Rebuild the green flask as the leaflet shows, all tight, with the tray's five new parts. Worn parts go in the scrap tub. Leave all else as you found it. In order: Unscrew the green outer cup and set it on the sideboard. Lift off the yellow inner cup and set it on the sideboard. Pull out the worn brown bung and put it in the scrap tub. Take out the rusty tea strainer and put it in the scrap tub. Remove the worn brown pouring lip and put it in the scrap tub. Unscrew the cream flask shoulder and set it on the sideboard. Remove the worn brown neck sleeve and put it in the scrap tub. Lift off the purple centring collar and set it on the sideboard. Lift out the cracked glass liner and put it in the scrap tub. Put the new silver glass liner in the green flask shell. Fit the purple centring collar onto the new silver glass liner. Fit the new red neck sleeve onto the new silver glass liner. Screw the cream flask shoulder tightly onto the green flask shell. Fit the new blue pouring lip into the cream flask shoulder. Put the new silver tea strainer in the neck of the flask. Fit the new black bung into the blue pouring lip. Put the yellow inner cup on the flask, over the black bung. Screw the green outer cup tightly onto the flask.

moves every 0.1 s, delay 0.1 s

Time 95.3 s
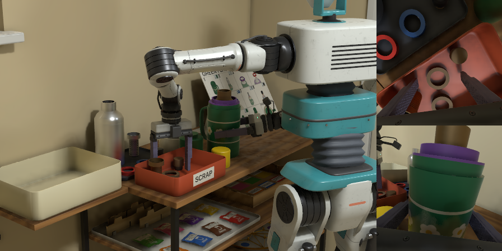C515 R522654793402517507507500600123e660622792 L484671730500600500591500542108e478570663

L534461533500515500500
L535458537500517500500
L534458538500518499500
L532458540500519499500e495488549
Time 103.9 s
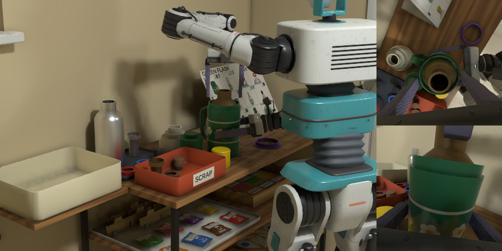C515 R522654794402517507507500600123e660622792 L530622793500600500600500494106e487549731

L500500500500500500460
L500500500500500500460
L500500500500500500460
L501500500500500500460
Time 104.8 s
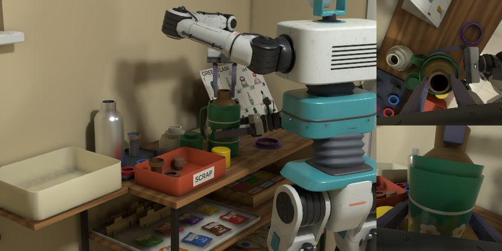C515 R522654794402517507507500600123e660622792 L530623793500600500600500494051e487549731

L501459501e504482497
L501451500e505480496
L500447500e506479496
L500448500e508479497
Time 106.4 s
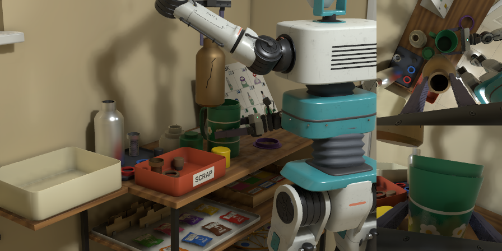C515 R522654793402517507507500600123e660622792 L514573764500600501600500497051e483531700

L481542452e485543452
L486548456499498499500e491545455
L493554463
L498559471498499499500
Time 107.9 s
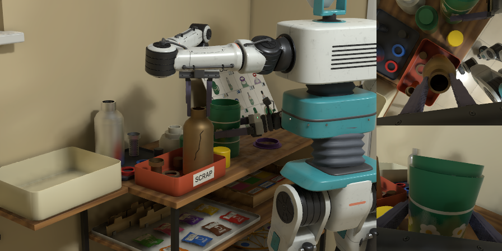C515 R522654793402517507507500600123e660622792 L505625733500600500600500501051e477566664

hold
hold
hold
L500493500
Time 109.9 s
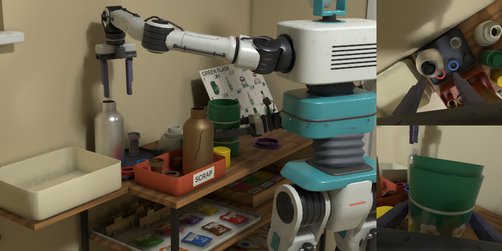C515 R522654793402517507507500600123e660622792 L435613755502600500588498548071e474554692

L489505503
L497501501500499502500
hold
hold
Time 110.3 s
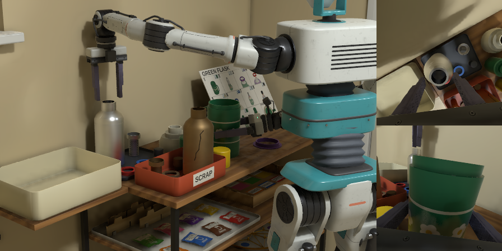C515 R522654793402517507507500600123e660622792 L428616757501600500586499551071e474554697

L499512500
L499523501500500501500e499504499
L499522500
L499513501
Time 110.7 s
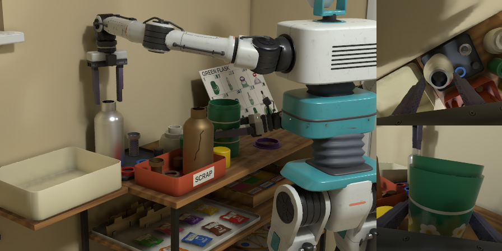C515 R522654793402517507507500600123e660622792 L428621757500600500586500551071e474555697

L500506500
hold
hold
L500500500
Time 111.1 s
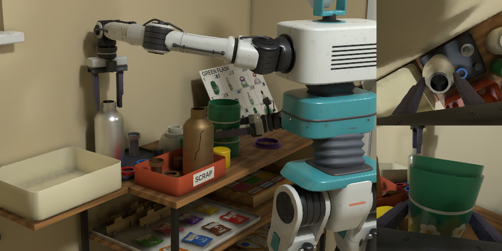C515 R522654793402517507507500600123e660622792 L428624757499600500586501551071e474556697

L500500500500500500460
L500500500500500500460
L500500500500500500460
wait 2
L500500500500500500460
L500499500500500500490
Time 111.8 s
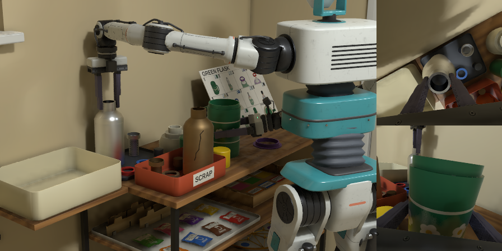C515 R522654793402517507507500600123e660622792 L428624757499600500586501551052e474556697

L500493500500500500490
L502484499500501500490
L512469498500503500500
L525457496500504500500
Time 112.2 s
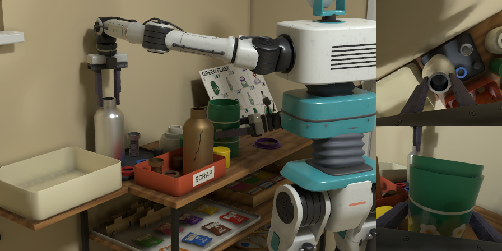C515 R522654793402517507507500600123e660622793 L430618756499600500587501549052e474554696

L539455496501505500500
L549458496501507499500
L554462497500508499500e502492482
L557465499500509499500e503490487
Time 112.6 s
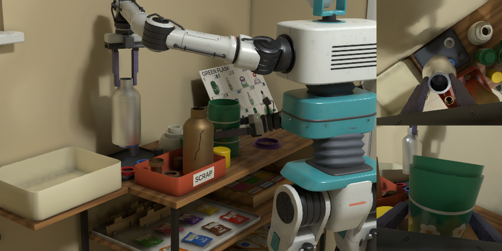C515 R522654794402517507507500600123e660622792 L449600755499600500591501541052e475551686

L559467502500509499500
L559468505500509499500
L559469509500510499500
L559471512500510499500
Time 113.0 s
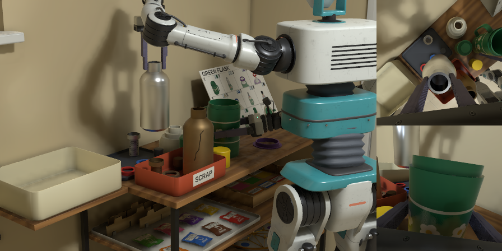C515 R522654793402517507507500600123e660622792 L474587757499600500596501528052e476546686

L559472517500510500500e507477522
L558473521500510500500e511472527
L557474525500510500500e514471532
L556477529500510499500e517472537
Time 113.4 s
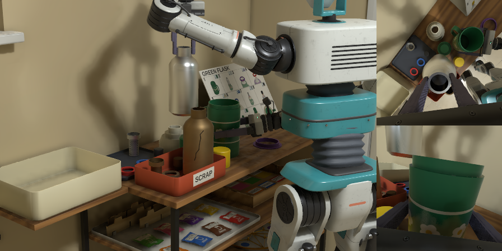C515 R522654793402517507507500600123e660622792 L496577764499600500599501515052e478539694

L553479534500509499500e522473541
L551482538501508500500e526476544
L547488543501508500500e529481546
L542495545501507500500e530487545
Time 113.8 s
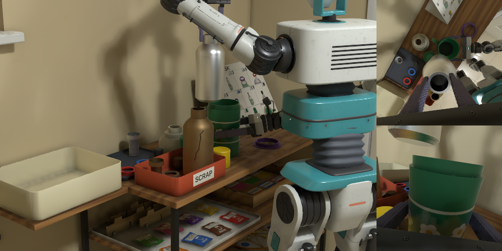C515 R522654793402517507507500600123e660622792 L521568782499600500600501500052e491525717

L530507536501505500500e522496534
L518516525501503500500e511503521
L506515512500502500500e503505510
L501508504e500503503
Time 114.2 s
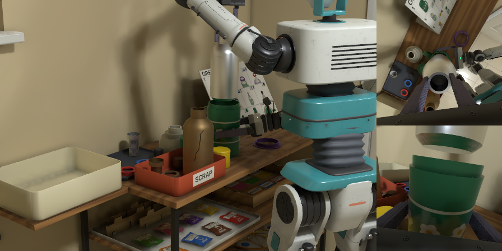C515 R522654793402517507507500600123e660622792 L530573793499600501600501495052e497525727

L500503500e499501499
hold
hold
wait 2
L500500499
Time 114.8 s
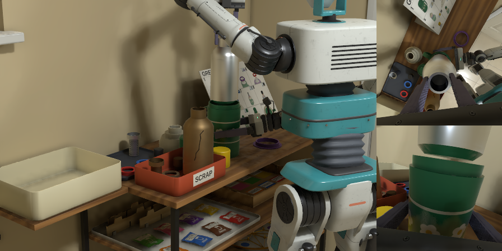C515 R522654794402517507507500600123e660622792 L530574793499600500600501494052e497525728

L500504499500500499500
L500506500
L500504500
hold
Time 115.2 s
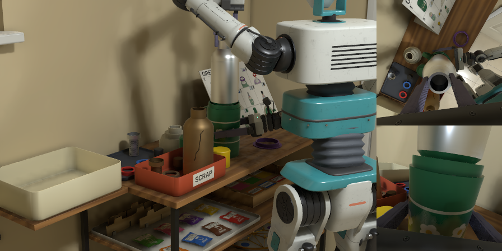C515 R522654794402517507507500600123e660622792 L530576793500600500600500494052e496526728

hold
hold
L500523500500500501500
L500547500
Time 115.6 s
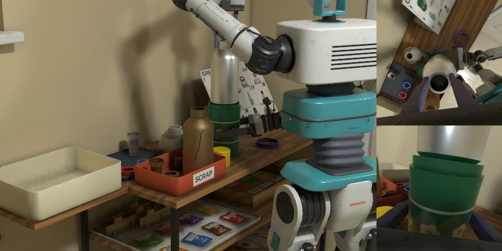C515 R522654793402517507507500600123e660622792 L530577793500600501600500494052e496527728

L499558499e488520502
L500555500e490519502
L501552499e492519504
L501547499e494518505
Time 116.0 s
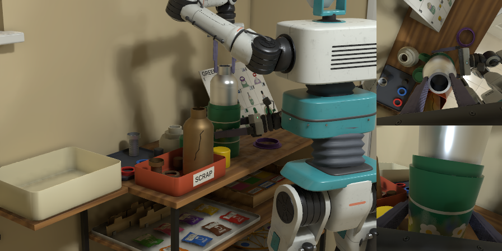C515 R522654793402517507507500600123e661622792 L530603793499600501600501494052e491535728

L500539499e496515505
L500530499e498512504
L500521500
L501512500
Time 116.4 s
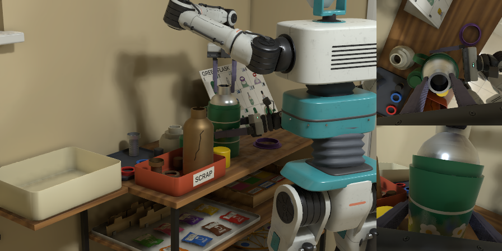C515 R522654793402517507507500600123e660622792 L530619793499600501600501494052e489542730

L500506500
L500502500
hold
L500500500
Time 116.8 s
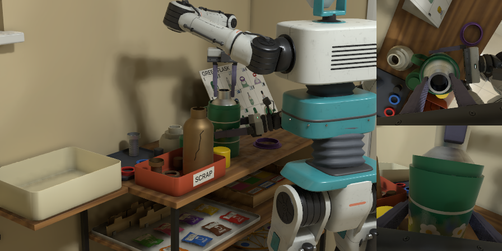C515 R522654794402517507507500600123e660622793 L530622793499600500600501494052e489544731

hold
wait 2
L500500499500500500540
L500500499500500500540
L500500499500500500540
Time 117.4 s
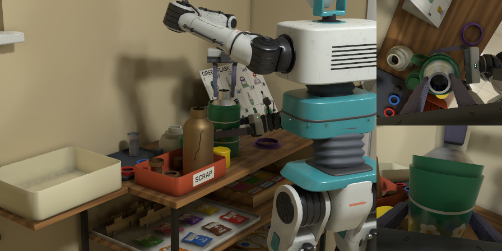C515 R522654794402517507507500600123e660622792 L530622793499600500600501494052e489544731

L500500500500500500540
L500500500500500500540
L500500500500500500520
hold
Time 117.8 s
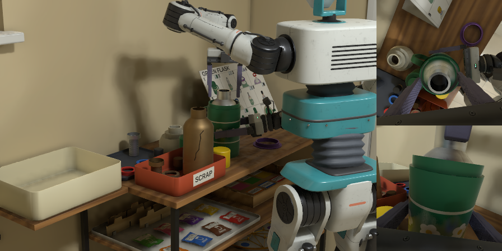C515 R522654794402517507507500600123e660622793 L530622793499600501600501494092e489544731

hold
hold
hold
L500493500
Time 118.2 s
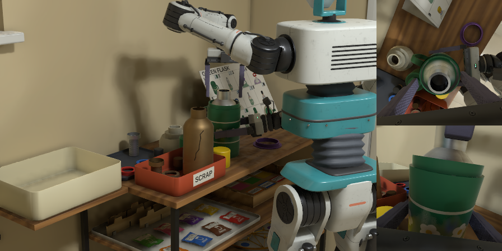C515 R522654794402517507507500600123e660622793 L530622793499600501600501494108e489544731

L500481500
L503479505
L508487514500502500500
L516501527499504500500
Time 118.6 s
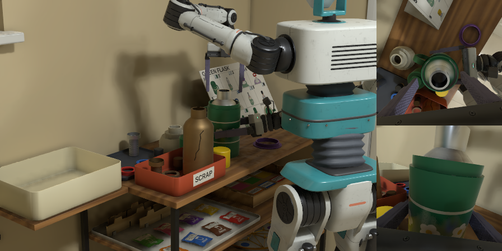C515 R522654794402517507507500600123e660622792 L530616794499600501600501494108e489542731

L525513538499506500500e529506538
L534523541500509500500e535511541
L539533537501510500500e536518539
L541541529501511500500e534523533
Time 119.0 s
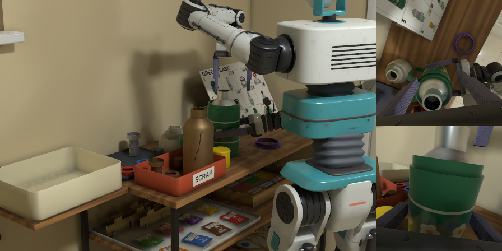C515 R522654793402517507507500600123e660622792 L540621808500600499599500485108e501544745

L541545521501512500500e532526528
L541548515501512500500e531527523
L540550511502512500500
L538552507502511500500
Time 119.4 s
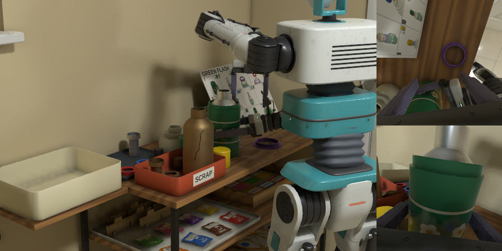C515 R522654793402517507507500600123e660622792 L558640818500600499595500469108e516556759

L535554505501510499500
L529552503501509499500
L519546502501507500500e522527505
L510532501501504500500e515517503
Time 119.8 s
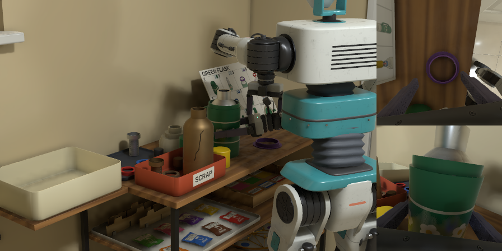C515 R522654794402517507507500600123e660622792 L573662821500600499589499455108e529571765

L504514501
L500503500
hold
hold
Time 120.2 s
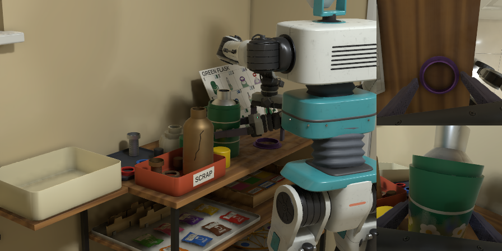C515 R522654794402517507507500600123e660622793 L575671821500600500587500452108e533575765

L500508501
L500515500
L501514499
L500508500
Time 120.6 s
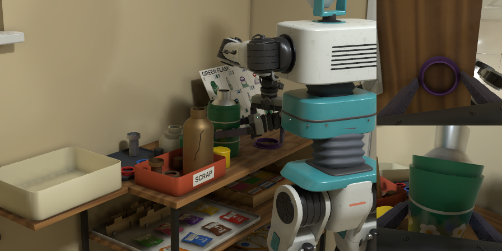C515 R522654794402517507507500600123e660622793 L575675821500600500588500452108e534578765

L500504500
hold
hold
hold
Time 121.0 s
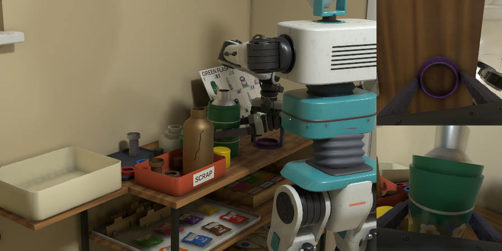C515 R522654794402517507507500600123e660622793 L575676821500600500588500452108e534579765

L500500500500500500460
L500500500500500500460
L500500500500500500460
L500500500500500500460
L500500500500500500490
